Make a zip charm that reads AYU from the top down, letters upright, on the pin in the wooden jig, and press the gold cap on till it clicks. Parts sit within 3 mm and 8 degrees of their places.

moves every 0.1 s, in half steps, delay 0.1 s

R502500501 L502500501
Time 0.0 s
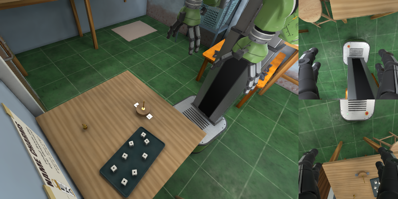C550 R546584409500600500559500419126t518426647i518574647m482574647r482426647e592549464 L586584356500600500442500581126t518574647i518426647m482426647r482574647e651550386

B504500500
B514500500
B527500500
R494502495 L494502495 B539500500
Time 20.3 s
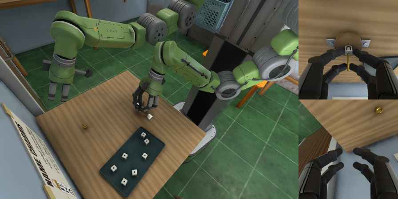C550 R426608342460591488528500404022t518481647i518519647m482519647r482481647e510567399 L504629348470591471570500428019t518518646i518483646m482491643r482509643e593604365

Lt500501500m500492502r500508502
L502488501t500501501m500492503r500508503
L502470501
L501446498500502500500m500497501r500503501
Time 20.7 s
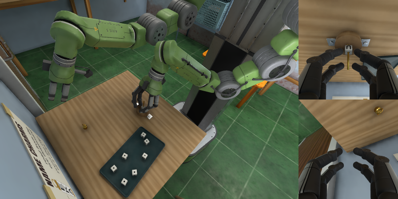C550 R427608342460591488528500404022t518481647i518519647m482519647r482481647e510567399 L504628348470591471570500429023t518520646i518481646m482483646r482518646e593604365

L501422496500504500500
L499424472501512498500
L495452435501520498500
L492482405501524498500
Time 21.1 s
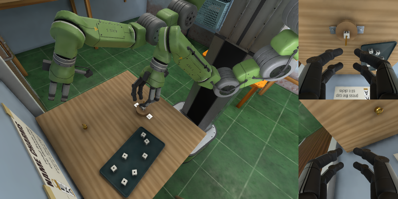C550 R427608343460591488528500404022t518481647i518519647m482519647r482481647e510567399 L503614344469591473565500424023t518520647i518481646m482481646r482519646e588599364

L491496394501526498500
L491502394501528498500
L493504395500528500500
L493504395499526502500
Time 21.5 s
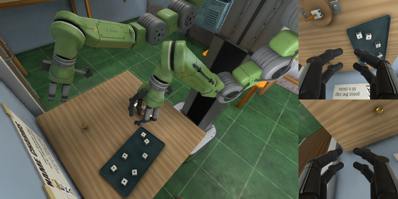C550 R426608342460591488528500404022t518481647i518519647m482519647r482481647e510567399 L501613323466592481549500413023t518520647i518481646m482481646r482520646e585597355

L493502395499526502500
L493504395499528502500
L493506395500528503500
L492512400499526504500
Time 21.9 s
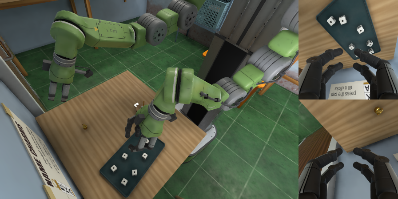C550 R427608342459591488528500404022t518481647i518519647m482519647r482481647e510567399 L499615301462592488531501405023t518520647i518481646m482481646r482520646e582594343

L494524409498524503500
R503498502 L496534434498520503500
L500538464498512503500
L501528488499506502500
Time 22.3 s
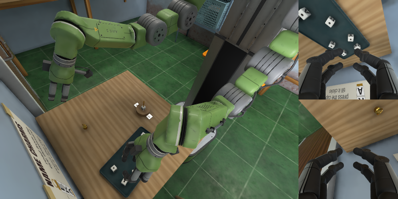C550 R427608342460591488528500404022t518481647i518519647m482519647r482481647e510568399 L497620284459591494515501401023t518520647i518481646m482481646r482520646e580591333

L500514500
L500502503
hold
hold
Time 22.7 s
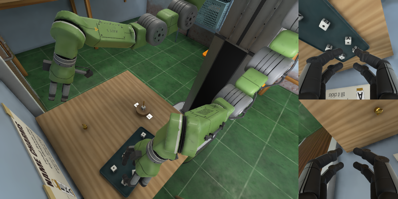C550 R427608342459591488528500404022t518481647i518519647m482519647r482481647e510568399 L497623283458591495513501401023t518520647i518481646m482481646r482520646e581591332

hold
hold
L500498503
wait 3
L502512501
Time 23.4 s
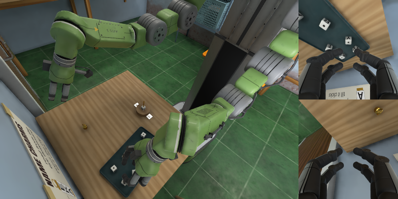C550 R427608342460591488528500404022t518481647i518519647m482519647r482481647e510568399 L497623283458591495513500401023t518520647i518481646m482481646r482520646e581591332

L503526502
L502532504
L500528503
L502524501
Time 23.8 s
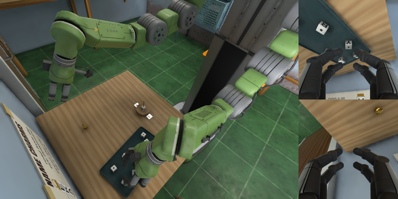C550 R427608342460591488528500404022t518481647i518519647m482519647r482481647e510568399 L497629283458591495513501401023t518520647i518481646m482481646r482520646e581593333

L503518502
L503510502
hold
L502500501
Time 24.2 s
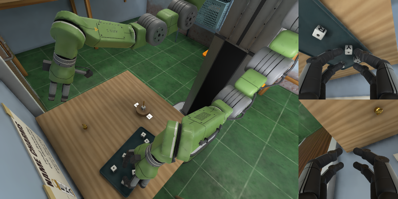C550 R427608342460591488528500404022t518481647i518519647m482519647r482481647e510568399 L497632284458591495513500401023t518520647i518481646m482481646r482520646e582594333

hold
Lt500497500i500502500m500502500r500498500
Lt500495500i500504500m500504500r500496500
Lt500495500
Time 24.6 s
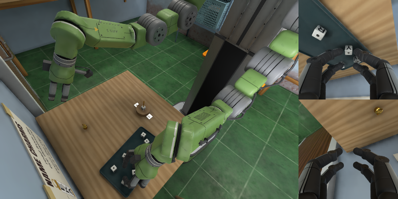C550 R427608342460591488528500404022t518481647i518519647m482519647r482481647e510568399 L497632284458591495513500401021t518518647i518481646m482481646r482519646e582594333

Lt500495500i500504500m500504500r500496500
Lt500496500i500504500m500504500r500496500
Lt500499500i500499500m500504500r500496500
Lt500495498i500506498m500505498r500495498
